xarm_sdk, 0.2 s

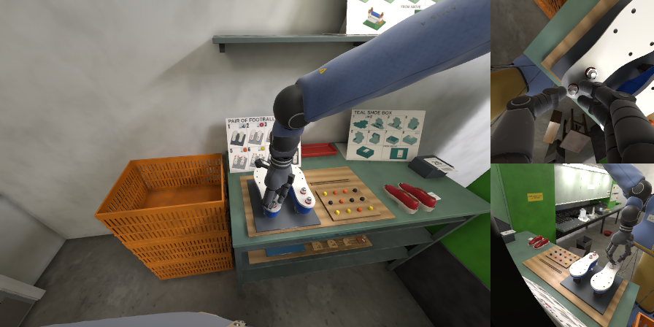R 520 70 156, 0 0 -100, 96 -29 0, 20, tips 0 -21 176, 15 21 178, -15 21 178. Base. Camera 135 29 638, 72 29 -64, 37 -93 0
arm.set_servo_cartesian([519.5, 69.8, 155.8, 179.8, 0.0, 72.9])
arm.set_gripper_position(109)
arm.move_thumb(0.0, -21.3, 176.1)
arm.move_index(15.2, 20.7, 177.9)
arm.move_middle(-15.2, 20.7, 178.3)
base.move(0.0, 0.0, 0.0)

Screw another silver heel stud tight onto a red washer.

arm.set_servo_cartesian([518.7, 69.1, 150.4, 179.8, -0.1, 95.8])
arm.set_gripper_position(102)
arm.move_thumb(0.0, -19.4, 176.6)
arm.move_index(15.2, 18.2, 177.9)
arm.move_middle(-15.2, 18.1, 178.3)
